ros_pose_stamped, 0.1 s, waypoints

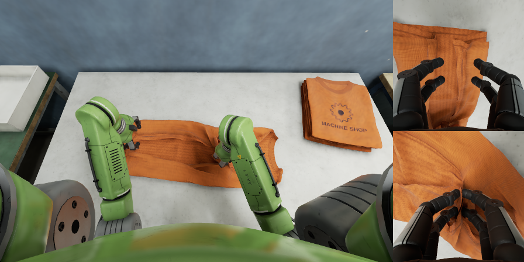R 321 -114 52, 5 -4 -100, -57 82 -6, 0, tips 18 -3 147, 18 12 148, -18 8 148, -18 -8 148. L 392 241 102, 26 0 -97, 97 -1 26, 50, tips 18 33 147, 18 -33 147, -18 -33 146, -18 33 147. Base. Head 0 63. Camera 94 0 725, 45 0 -89, 0 -100 0
right_pose: {position: {x: 0.3207, y: -0.1142, z: 0.0520}, orientation: {x: -0.299, y: 0.954, z: -0.028, w: 0.018}}
right_gripper: {position: 0.0000}
right_thumb: {thumb_x: 0.0183, thumb_y: -0.0033, thumb_z: 0.1473}
right_index: {index_x: 0.0184, index_y: 0.0117, index_z: 0.1476}
right_middle: {middle_x: -0.0184, middle_y: 0.0081, middle_z: 0.1479}
right_ring: {ring_x: -0.0184, ring_y: -0.0075, ring_z: 0.1481}
left_pose: {position: {x: 0.3925, y: 0.2407, z: 0.1016}, orientation: {x: 0.704, y: 0.699, z: 0.092, w: 0.091}}
left_gripper: {position: 0.0502}
left_thumb: {thumb_x: 0.0184, thumb_y: 0.0331, thumb_z: 0.1468}
left_index: {index_x: 0.0184, index_y: -0.0331, index_z: 0.1468}
left_middle: {middle_x: -0.0184, middle_y: -0.0330, middle_z: 0.1462}
left_ring: {ring_x: -0.0184, ring_y: 0.0330, ring_z: 0.1466}
base: {forward: 0.0000, left: 0.0000, turn_left: 0.000}
head: {pan: -0.001, tilt: 1.101}

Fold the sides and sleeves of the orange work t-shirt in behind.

right_pose: {position: {x: 0.3207, y: -0.1122, z: 0.0501}, orientation: {x: -0.294, y: 0.955, z: -0.028, w: 0.017}}
right_gripper: {position: 0.0001}
right_thumb: {thumb_x: 0.0190, thumb_y: 0.0310, thumb_z: 0.1225}
right_index: {index_x: 0.0184, index_y: -0.0353, index_z: 0.1117}
right_middle: {middle_x: -0.0184, middle_y: -0.0387, middle_z: 0.1102}
right_ring: {ring_x: -0.0184, ring_y: 0.0393, ring_z: 0.1094}
left_pose: {position: {x: 0.3923, y: 0.2405, z: 0.1017}, orientation: {x: 0.703, y: 0.698, z: 0.095, w: 0.094}}
left_gripper: {position: 0.0504}
left_thumb: {thumb_x: 0.0184, thumb_y: 0.0330, thumb_z: 0.1468}
left_index: {index_x: 0.0184, index_y: -0.0333, index_z: 0.1469}
left_middle: {middle_x: -0.0184, middle_y: -0.0329, middle_z: 0.1462}
left_ring: {ring_x: -0.0184, ring_y: 0.0334, ring_z: 0.1464}
base: {forward: -0.0004, left: 0.0001, turn_left: 0.000}
